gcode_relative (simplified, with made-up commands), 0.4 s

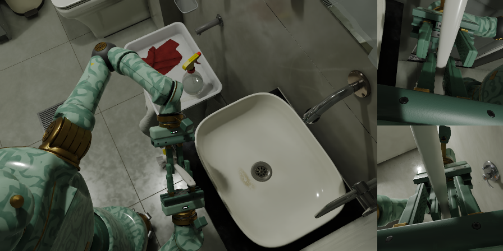R 388 279 278, -33 75 58, 79 55 -27, 40. L 378 282 250, 31 -74 -59, -79 -55 27, 14. Camera 581 25 1206, -20 37 -91, 94 32 -8

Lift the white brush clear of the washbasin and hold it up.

T1 G91 G1 X-3.1 Y6.1 Z5.2
T2 G91 G1 X0.0 Y0.0 Z0.0 A0.0 B0.0 C0.0 S0.0
